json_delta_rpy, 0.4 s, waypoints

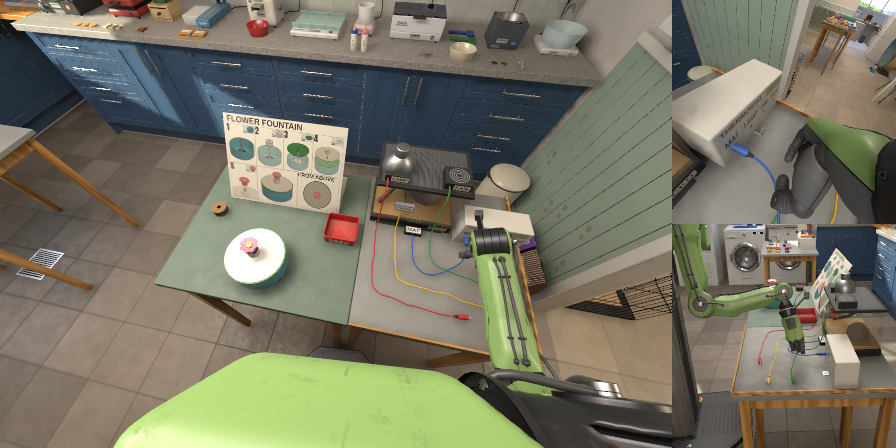R 466 -368 63, 26 22 -94, -3 -97 -23, 11, tips 17 29 106, 17 65 108, 7 44 74, -10 40 66. Base. Camera 119 6 744, 54 5 -84, 10 -100 0

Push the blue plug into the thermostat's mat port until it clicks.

{"arm": {"position": {"x": 46.6, "y": -5.7, "z": -7.8}, "rotation": {"roll": 2.7, "pitch": 1.6, "yaw": -2.8}, "thumb": {"thumb_x": -0.2, "thumb_y": 0.7, "thumb_z": 0.3}, "index": {"index_x": 0.0, "index_y": -0.2, "index_z": 0.0}, "middle": {"middle_x": 0.0, "middle_y": 0.1, "middle_z": 0.2}, "ring": {"ring_x": 0.0, "ring_y": 0.0, "ring_z": 0.1}}, "base": {"forward": 0.2, "left": 0.0, "turn_left": 0.1}}
